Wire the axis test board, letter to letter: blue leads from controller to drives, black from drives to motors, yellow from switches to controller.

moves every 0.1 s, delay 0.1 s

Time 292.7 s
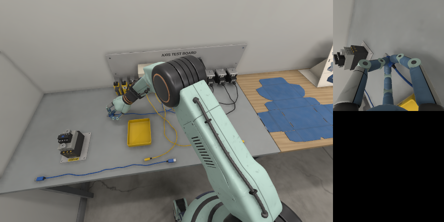C553 R424655364428569492569572508007t500493644i513505645m487505645e506554315 E492554

hold
hold
R508493504500501500500t500506497i482494490m518494490
R518484508499503499500t500506496i481494489m519493489
R528478511499509496500
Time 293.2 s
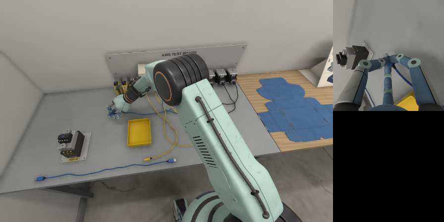C553 R428651366429570493569572506006t500494644i513505645m487505645e509551315 E492554

R532477512499516493500
R531480511499521492500i481494489
R528485510499524492500t500505498m519494489
R526488510499525492500
R526490510500526493500i480495489m520494488
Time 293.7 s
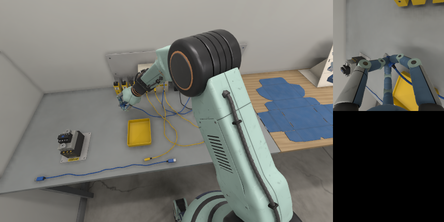C553 R445642373441578518575562475006t500494644i512505645m487505645e517534306 E492554

R526491510501526495500
R527493510502526497500
R528494511503527498500
R529496511503527499500t500504498i480495488
R529497511504526501500
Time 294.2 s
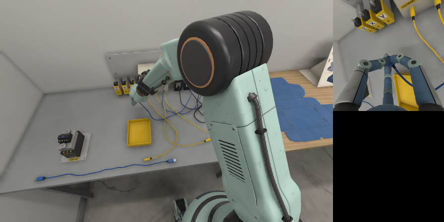C553 R460637379460579546556561444006t500494644i512505645m487505645e520526299 E492554

R529498512506525502500m521495488
R529499513507525504500
R529500516508524506500
R530500522509523506500
R529502528508520506500t500503498
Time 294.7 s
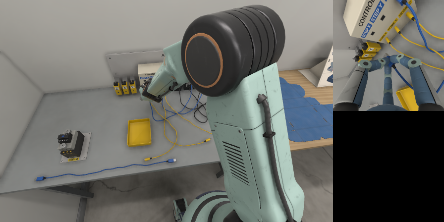C553 R477636389480569570521572434006t500494644i512505645m487506645e521526299 E492554

R521504532506514505500
R511505532504508502500t500503499m521495488
R504505526i479496488
R499505518501501500500t500503499
R499502510
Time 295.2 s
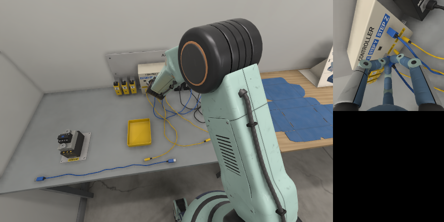C553 R483638404488564576508577437006t500494644i512505645m487506645e520533306 E492554

Ri480496489m521496488
Rt500502499
hold
hold
Ri479496488
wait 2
R499500505503499500500
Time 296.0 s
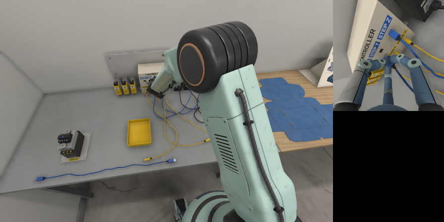C553 R483638405488563576508577437006t500494644i512505645m487506645e520533307 E492554

R498500509506499500500
R498501508
R498500505
R499499504m522496487
R499499504
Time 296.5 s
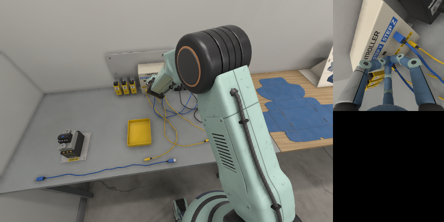C553 R482638408487559580509581441006t500494644i512505645m487506645e519535309 E492554

R500500504t500501499
R500501503
R499500504
R499500505t500501500
Ri478496488
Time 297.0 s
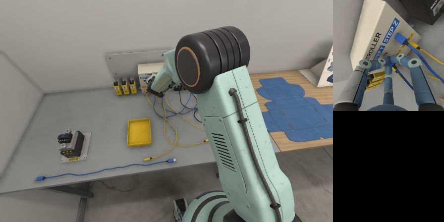C553 R482638410487559579509580441006t500495643i513506645m488507644e519536309 E492554

hold
Ri477496487m520494488
hold
hold
R499501501
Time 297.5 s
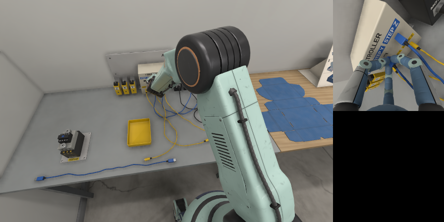C553 R482638410487560579509580441006t500495644i513506645m488508644e519536309 E492554

R500501497
R500501495
R501500493
R501499492
R501500493
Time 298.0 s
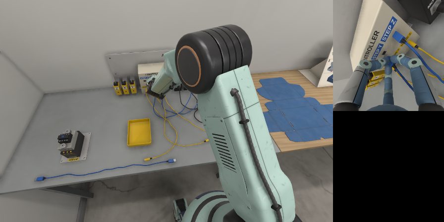C553 R483638407487559580509581441006t500495644i513506645m488507644e519535308 E492554

R501501496
hold
hold
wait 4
R499499503500502499500
R499498506500504499500
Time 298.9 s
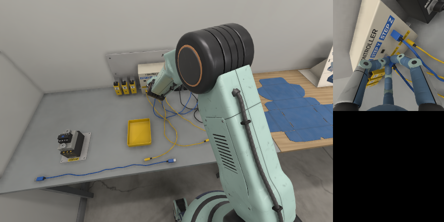C553 R483638406488559580509581441006t500495644i513506645m488507644e519534308 E492554

R499499506500504500500
R499500505
R499500504
R499500504
R499500504
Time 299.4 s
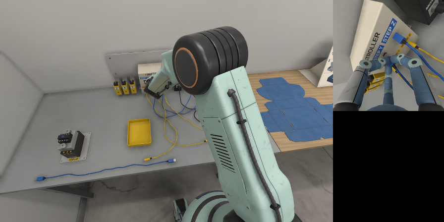C553 R482638409491559580506580441006t500495644i513506645m488507644e518536308 E492554

R499500503
R500500503
R500500503
hold
R499500502
hold
